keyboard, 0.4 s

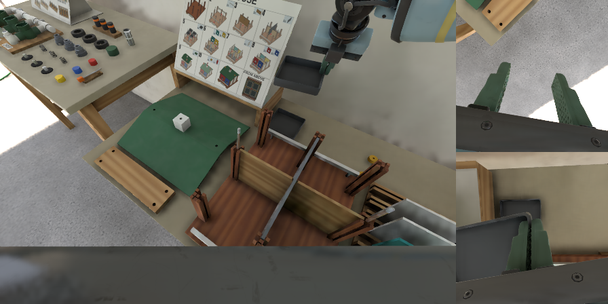R 270 308 489, 16 93 34, 91 -1 -41, 2. L -410 209 243, -1 100 -1, 2 -1 -100, 50. Base. Head 0 56. Camera 1312, 0 82 57, 100 0 0

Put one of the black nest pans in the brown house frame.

R> a25 r6 s23 q16 x2
